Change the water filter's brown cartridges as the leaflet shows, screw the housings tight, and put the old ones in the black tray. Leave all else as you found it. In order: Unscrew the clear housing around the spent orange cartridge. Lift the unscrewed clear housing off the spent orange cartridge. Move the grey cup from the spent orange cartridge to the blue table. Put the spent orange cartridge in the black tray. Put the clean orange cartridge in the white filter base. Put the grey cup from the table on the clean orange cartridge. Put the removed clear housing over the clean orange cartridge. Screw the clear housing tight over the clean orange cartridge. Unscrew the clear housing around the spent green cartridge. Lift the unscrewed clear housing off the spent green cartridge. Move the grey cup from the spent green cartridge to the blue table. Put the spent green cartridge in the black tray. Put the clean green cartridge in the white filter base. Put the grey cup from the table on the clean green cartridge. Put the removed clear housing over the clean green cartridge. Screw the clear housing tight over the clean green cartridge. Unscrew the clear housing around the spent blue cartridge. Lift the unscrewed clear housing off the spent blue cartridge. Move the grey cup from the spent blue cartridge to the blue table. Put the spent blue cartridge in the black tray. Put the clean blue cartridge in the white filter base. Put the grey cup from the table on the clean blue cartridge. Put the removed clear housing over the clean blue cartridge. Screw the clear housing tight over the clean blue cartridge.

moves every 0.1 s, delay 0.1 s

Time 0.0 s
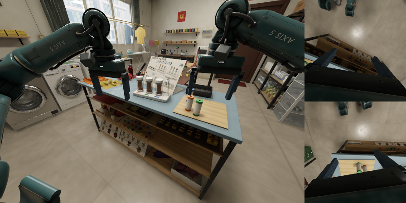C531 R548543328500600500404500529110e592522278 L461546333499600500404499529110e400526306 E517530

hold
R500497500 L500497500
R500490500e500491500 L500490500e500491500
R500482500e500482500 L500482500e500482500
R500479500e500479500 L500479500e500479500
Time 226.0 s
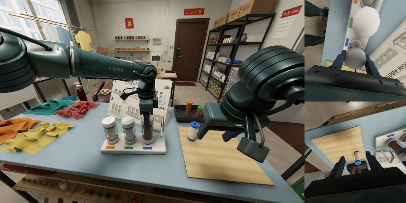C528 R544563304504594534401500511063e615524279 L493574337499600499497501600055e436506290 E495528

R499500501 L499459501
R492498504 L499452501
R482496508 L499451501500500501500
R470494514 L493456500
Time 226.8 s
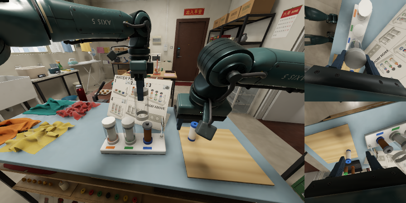C528 R527560313504594534401500511063e599517293 L486542336499600499498501600055e434497283 E495528

R455500521 L449496495e461495484
R456503521 L449496494e462498484
R457505521 L450496495
R461510522 L452496495
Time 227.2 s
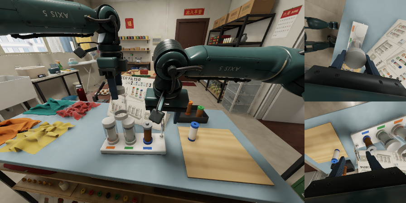C528 R508560322504594534401501511063e580514301 L464540334499600499498501600055e417495276 E495528

R468514522 L455497496
R481515518 L466497497
R493514514 L477497498
R499508507 L489499498
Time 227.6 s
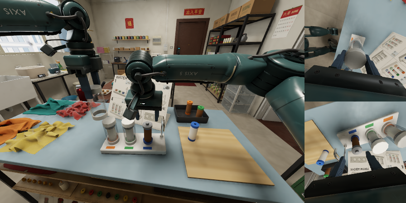C528 R494565331505594534401501511063e566516306 L445538332499600499497501600055e405497270 E495528

hold
R500500500
hold
hold
hold
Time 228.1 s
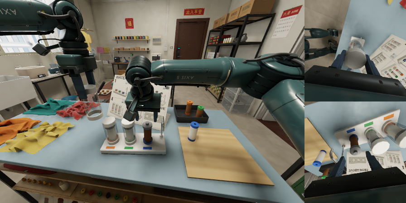C528 R493567333504594534401500511063e565517307 L442538332499600499497501600055e403497269 E495528

hold
L501500500
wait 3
R500509505
R501518510
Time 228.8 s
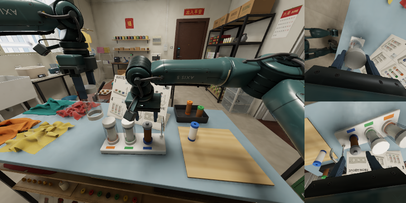C528 R493567333504594534401500511063e565517307 L442538332499600499497501600055e403497269 E495528

R501523511
R501521510
R501517508
R501511505
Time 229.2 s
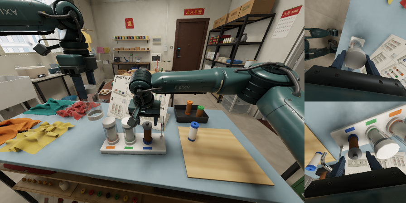C528 R494577337504594534401500511063e565522309 L442538332499600499497501600055e403497269 E495528

R500506502
hold
R500500500
R500500500500500500460
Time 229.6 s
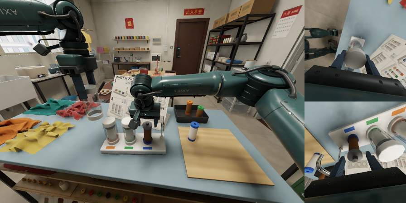C528 R494579338504594534401500511063e565524309 L442538332499600499497501600055e403497269 E495528

R500500500500500500460
R500500500500500500460
R500500500500500500460
R500500500500500500460
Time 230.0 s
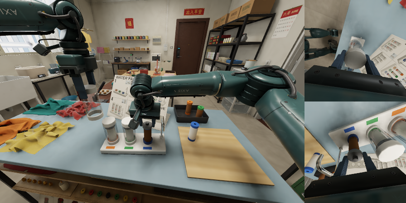C528 R494579338504594534401500511044e565524309 L442538332499600499497501600055e403497269 E495528

R500499500500500500490
R500499500500500500490
R500500500500500500490
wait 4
R500492500
R500485497
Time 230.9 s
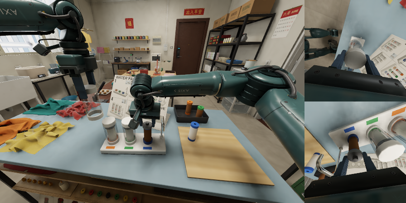C528 R494579338504594534401500511044e565524309 L442538332499600499497501600055e403497269 E495528

R499483486
R498485474
R496492464
R496502460e495491497
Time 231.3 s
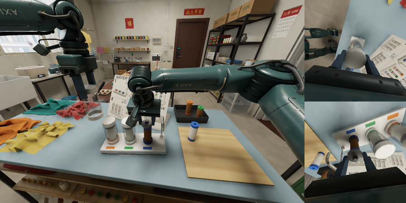C528 R493572332504594535401500511044e566520308 L442538332499600499497501600055e403497269 E495528

R497519465e494499500
R497535472e492510505
R498546479e490516507
R498549484e490520508
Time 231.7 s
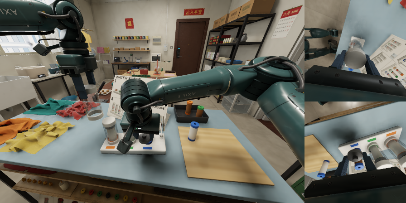C528 R492580317504594535401500511044e563520308 L442538332499600499497501600055e403497269 E495528

R499548488
R499543491
R500532495
R500524498
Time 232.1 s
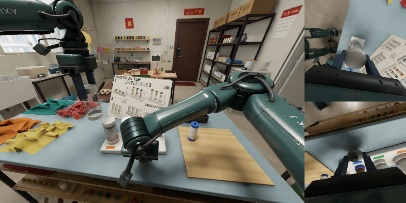C528 R491600312504594535401500511044e558529311 L442538332499600499497501600055e403497269 E495528

R500516500
R500511500
R500507500
R500504500
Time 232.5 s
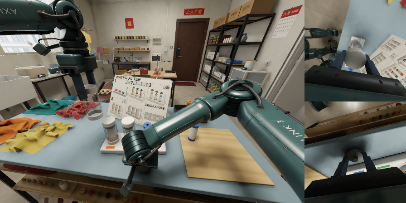C528 R491609311504594534401500511044e557534312 L442538332499600499497501600055e403497269 E495528

R500502500
hold
hold
R500502500500500500519
hold
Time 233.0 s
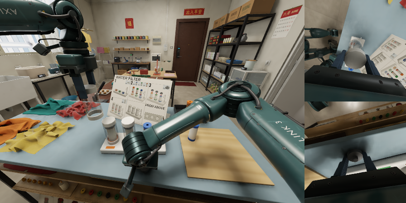C528 R491609311504594535401500511044e557534313 L442538332499600499497501600055e403497269 E495528

hold
hold
hold
hold
R501495500
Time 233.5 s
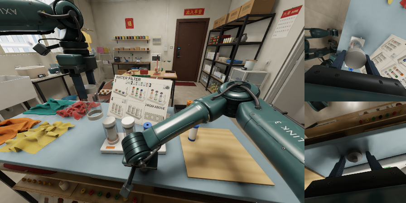C528 R491610311504594535401500511062e556534313 L442538332499600499497501600055e403497269 E495528

R502485500
R501471503
R500459508
R501452513
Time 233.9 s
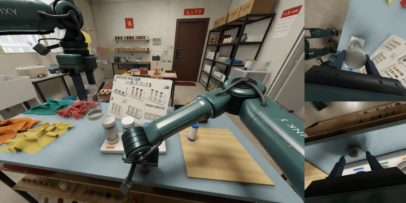C528 R491603312504594535401500511063e558531312 L442538332499600499497501600055e403497269 E495528

R502452516
R502454521
R503456527
R503463528
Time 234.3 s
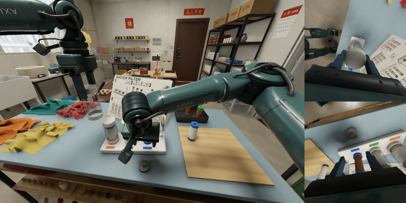C528 R492582319504594534401500511063e563521309 L442538332499600499497501600055e403497269 E495528

R503474525
R502488522
R501503518
R501508512
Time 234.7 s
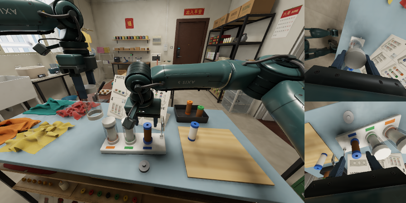C528 R493570330504594534401500511063e566518307 L442538332499600499497501600055e403497269 E495528

R501505505
hold
hold
hold
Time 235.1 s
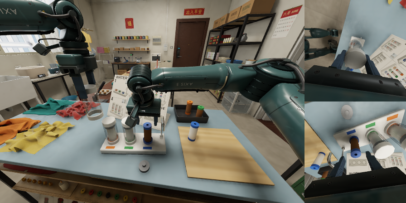C528 R494572333504594534401500511063e566520308 L442538332499600499497501600055e403497269 E495528

R500509505
R500518509e499507503
R501522510e499508503
R501520509
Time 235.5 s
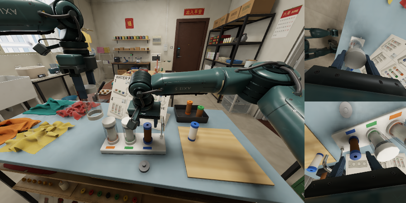C528 R494578335504594534401500511063e565522308 L442538332499600499497501600055e403497269 E495528

R501516507
R501512505
R500506503
hold
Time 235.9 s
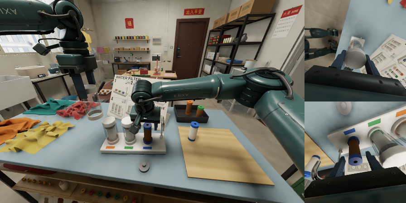C528 R494584338504594534401500511063e565525310 L442538332499600499497501600055e403497269 E495528

hold
R500500499500500500460
R500500499500500500460
R500500500500500500460
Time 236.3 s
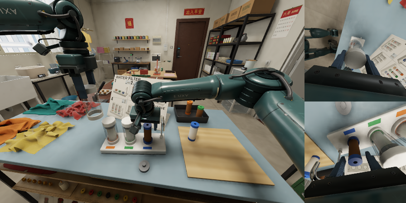C528 R494584338504594534401500511056e565525310 L442538332499600499497501600055e403497269 E495528

R500500500500500500460
R500500500500500500460
R500500500500500500490
R500500500500500500490
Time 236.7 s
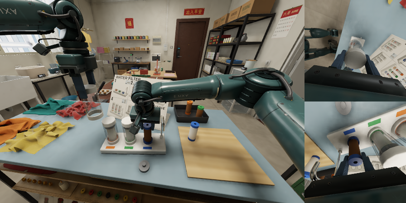C528 R494584338504594534401500511037e565525310 L442538332499600499497501600055e403497269 E495528

R500500500500500500490
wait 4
R500491500
R501480501
R503468506
R506458513
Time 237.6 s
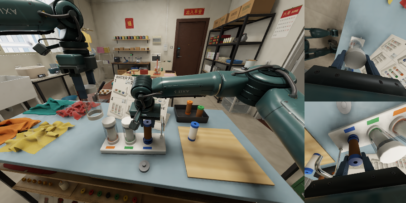C528 R494578339504594534401500511037e566524309 L442538332499600499497501600055e403497269 E495528

R510454520
R512454525
R514456528
R515458530
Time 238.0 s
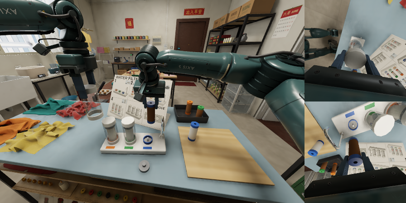C528 R499558348504594534401500511037e567517306 L442538332499600499497501600055e403497269 E495528

R518461532
R523466533
R529474536
R534483537
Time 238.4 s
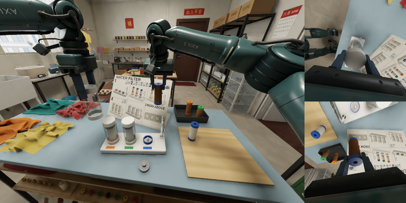C528 R508542362504594534401500511037e565513305 L442538332499600499497501600055e403497269 E495528

R539494535
R541502533
R543511530
R544518527
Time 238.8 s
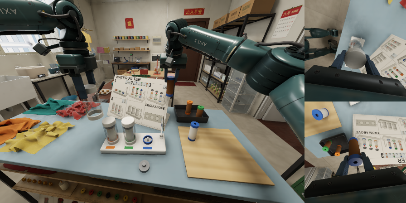C528 R525541378504594534401500511037e567514305 L442538332499600499497501600055e403497269 E495528

R542525521
R540530516501500500500
R537533513
R533533510
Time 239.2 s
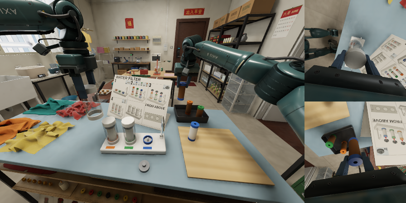C528 R543553386504594535401500511037e576521306 L442538332499600499497501600055e403497269 E495528

R523527507
R513520504
R505511501
hold
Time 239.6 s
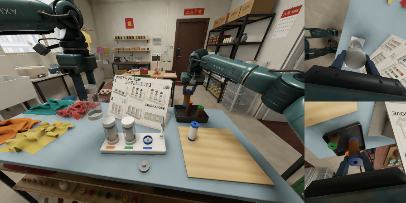C528 R552564389504594534401500511037e584528305 L442538332499600499497501600055e403497269 E495528

hold
hold
hold
R500508500e502500499
R500519500
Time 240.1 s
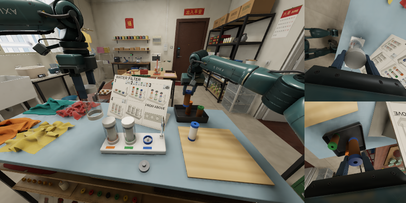C528 R552564389504594535401500511037e584528305 L442538332499600499497501600055e403497269 E495528

R501532500
R501540500
R500539500
R499531500
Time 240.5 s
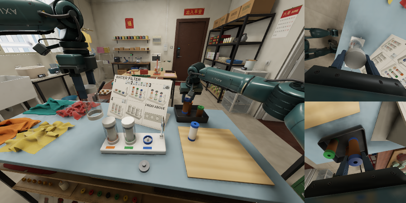C528 R552579389504594534401500511037e587533305 L442538332499600499497501600055e403497269 E495528

R500523499
R500517499
R500512500
R500508500
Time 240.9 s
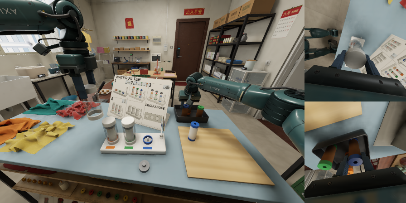C528 R552589389504594534401500511037e588538306 L442538332499600499497501600055e403497269 E495528

R500506500
R500504500
hold
hold
R500502500500500500526
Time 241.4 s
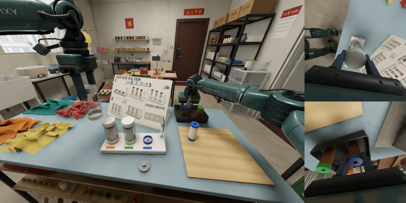C528 R552590389504594535401500511037e588539306 L442538332499600499497501600055e403497269 E495528

hold
hold
hold
hold
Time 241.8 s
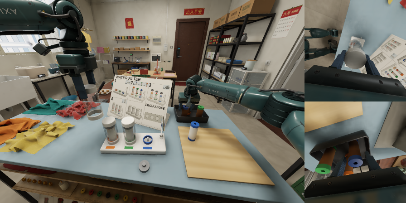C528 R552591389504594535401500511061e588539306 L442538332499600499497501600055e403497269 E495528

hold
R500494500
R500485500
R500477495
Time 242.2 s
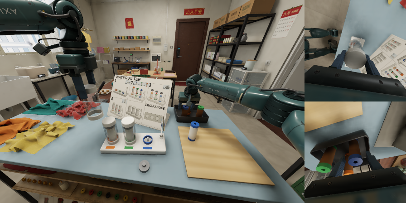C528 R552589389504594535401500511063e588539306 L442538332499600499497501600055e403497269 E495528

R500475487
R500478475
R499484461
R499488453
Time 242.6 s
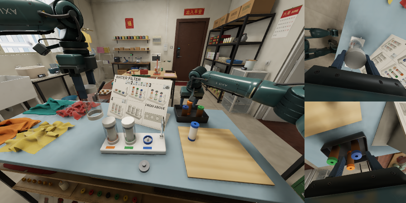C528 R552579381504594535401500511063e593534303 L442538332499600499497501600055e403497269 E495528

R499491449e528492478
R499493448
R499494449
R499496452
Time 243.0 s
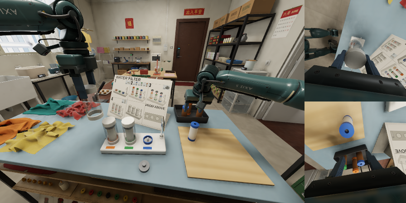C528 R552576359504593536401500511063e605531293 L442538332499600499497501600055e403497269 E495528

R499499456
R500504469
R501509484
R500510495
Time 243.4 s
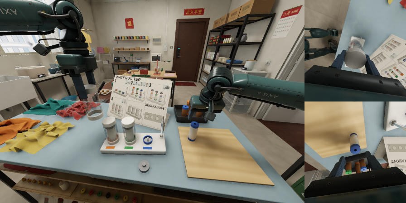C528 R552576343504593536401500511063e613532286 L442538332499600499497501600055e403497269 E495528

R500505499499500500500
hold
hold
hold
R499510503
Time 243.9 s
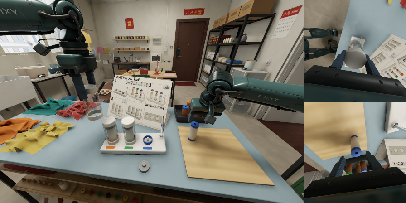C528 R552578342504594535401500511063e614533285 L442538332499600499497501600055e403497269 E495528

R498520506
R499523507e497503504
R500521508e497504504
R501516507
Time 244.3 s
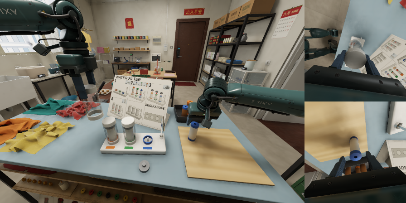C528 R551585344504594534401500511063e613534287 L442538332499600499497501600055e403497269 E495528

R501512505
R500506502
hold
hold
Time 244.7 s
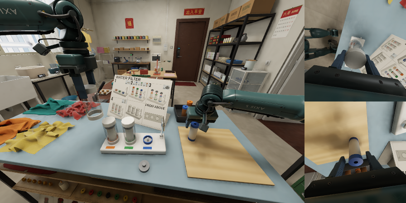C528 R551590347504594535401500511063e612536288 L442538332499600499497501600055e403497269 E495528

R500500500500500500460
R500500500500500500460
R500500500500500500460
R500500500500500500460
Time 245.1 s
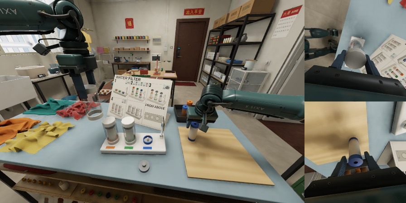C528 R551590347504594535401500511050e612536288 L442538332499600499497501600055e403497269 E495528

R500500500500500500460
R500500500500500500463
hold
hold
R500491499
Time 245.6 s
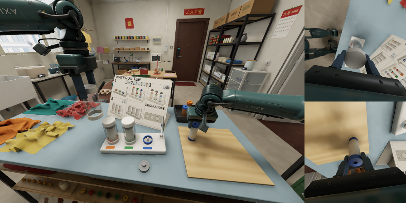C528 R551590347504594535401500511036e612536288 L442538332499600499497501600055e403497269 E495528

R498483495
R494477483
R489477470
R484479460
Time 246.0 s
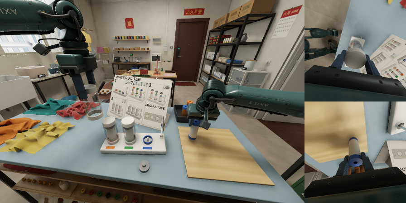C528 R550584343504594535401500511036e613534287 L442538332499600499497501600055e403497269 E495528

R480483455
R474487456e491484505
R468491460e482482513
R461495467e471481521
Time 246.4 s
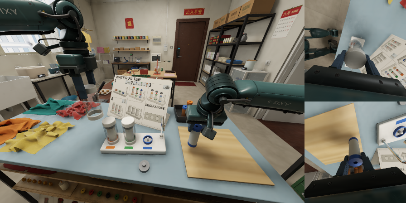C528 R541576325504593535401500511036e611529287 L442538332499600499497501600055e403497269 E495528

R455497474e460480526
R451498483e453482528
R449499492e448485526
R449500502e448489522
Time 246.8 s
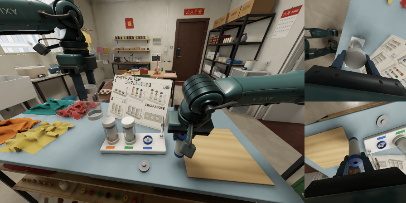C528 R522574313504593535401501511036e595521297 L442538332499600499497501600055e403497269 E495528

R450500511
R456501520
R465503527
R476505535
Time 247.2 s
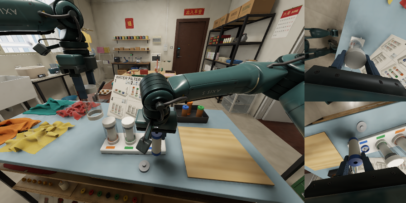C528 R501574318505594535401501511036e573518305 L442538332499600499497501600055e403497269 E495528

R485506539
R494506535
R500505528
R502503520501500500500
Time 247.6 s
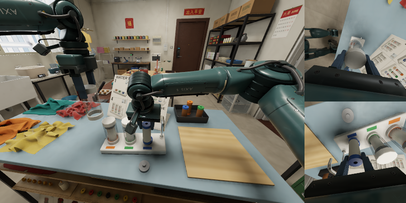C528 R493576332504594534401500511036e566522308 L442538332499600499497501600055e403497269 E495528

R502502514
hold
hold
hold
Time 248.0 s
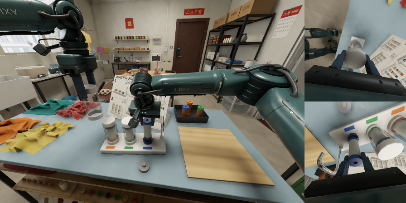C528 R494578339504594535401500511036e565523309 L442538332499600499497501600055e403497269 E495528

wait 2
R500501500
R500503500
R500505500
R500506500
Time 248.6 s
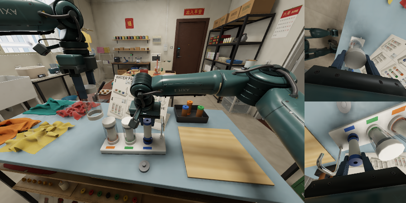C528 R494579339504594535401500511036e565523309 L442538332499600499497501600055e403497269 E495528

R500505500
R500503500
hold
hold
